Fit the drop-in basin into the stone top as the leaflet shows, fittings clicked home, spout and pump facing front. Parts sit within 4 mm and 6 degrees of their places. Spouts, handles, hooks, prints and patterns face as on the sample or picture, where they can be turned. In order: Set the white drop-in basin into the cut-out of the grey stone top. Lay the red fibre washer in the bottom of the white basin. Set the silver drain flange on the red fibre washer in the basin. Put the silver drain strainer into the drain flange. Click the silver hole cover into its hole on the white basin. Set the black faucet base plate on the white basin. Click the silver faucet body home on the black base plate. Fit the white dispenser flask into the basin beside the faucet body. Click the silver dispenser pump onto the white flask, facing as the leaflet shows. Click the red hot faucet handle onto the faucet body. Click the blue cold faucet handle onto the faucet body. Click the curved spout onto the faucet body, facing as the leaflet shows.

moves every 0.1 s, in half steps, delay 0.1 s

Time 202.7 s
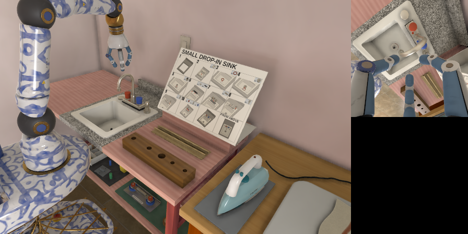C530 R440594516507598516597497477045t500469647i526515647m474515646e399532437

R457490437516500490500
R466492450512500492500
R482496474
R494498492
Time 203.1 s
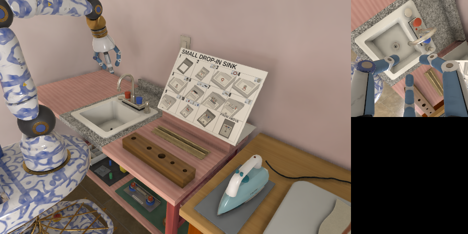C530 R432592505514595527597492476045t500469647i526515647m474515646e379531420

hold
hold
hold
R500500500
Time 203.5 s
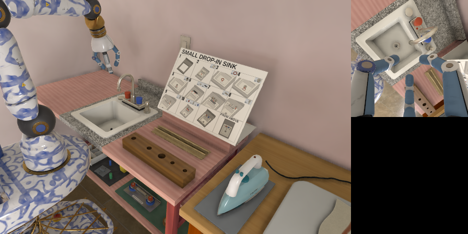C530 R431592504514595527597492476045t500469647i526515647m474515646e377531419

hold
hold
hold
hold
